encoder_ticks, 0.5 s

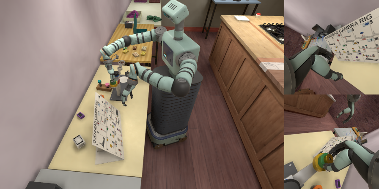R joints 79 32 -56 73 121 -81 -13, 532 12 1037, 0 0 -100, 4 100 0, 34, tips 12 16 105, 18 62 105, 4 63 106. L joints 82 76 -71 120 102 -119 139, 476 297 1069, -5 5 -100, -77 -64 1, 59, tips 13 -3 105, 18 -75 105, 3 -75 106. Torso joints 290. Base. Camera 571 947 1762, -20 -68 -70, -96 29 -1
2950,2408,1407,2878,3424,1123,1898,34,12,16,105,18,62,105,4,63,106,2987,2913,1240,3408,3209,698,3628,59,13,-3,105,18,-75,105,3,-75,106,290,0,0,2048

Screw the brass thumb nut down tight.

3039,2230,1447,2493,3720,696,1502,10,12,25,105,18,53,105,4,53,106,2988,2913,1239,3409,3211,696,3631,60,13,-3,105,18,-75,105,3,-75,106,290,0,0,2048
